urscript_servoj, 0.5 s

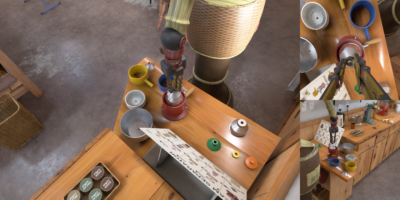R joints 96 30 33 88 0 29 -65, -29 -567 198, 0 0 -100, 51 86 0, 22. Torso joints 410. Base. Camera 209 -1047 921, -35 43 -83, 87 49 -11
servoj([1.6768, 0.5197, 0.5800, 1.5383, 0.0053, 0.4993, -1.1417])
rq_move(213)
set_torso([0.410])
set_base([0.000, 0.000, 0.0000])

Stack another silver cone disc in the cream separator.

servoj([1.6766, 0.5634, 0.5977, 1.5167, 0.0055, 0.4573, -1.1419])
rq_move(224)
set_base([0.000, 0.000, 0.0005])
